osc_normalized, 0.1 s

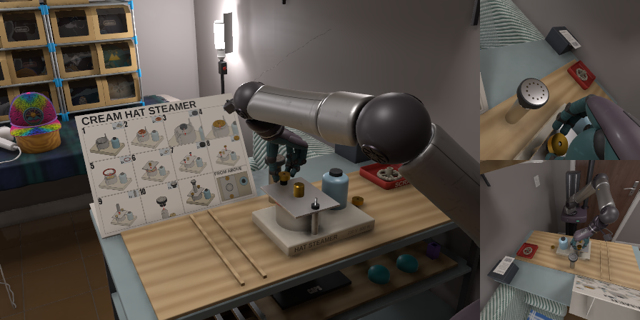R 612 112 130, 0 0 -100, 19 -98 0, 32, tips 15 23 124, 23 70 126, 7 71 125, -10 41 65, -22 40 58. Base. Camera -161 690 586, 79 -47 -40, -52 -85 -2

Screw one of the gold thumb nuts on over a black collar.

[0.005, 0.003, 0.002, 0.002, -0.004, 0.319, 0.34, 0.000, 0.000, 0.000, 0.000, 0.000, 0.000, 0.000, 0.000, 0.000, 0.000, 0.000, 0.000, 0.006, -0.001, 0.007, 0.000, 0.000, 0.000]
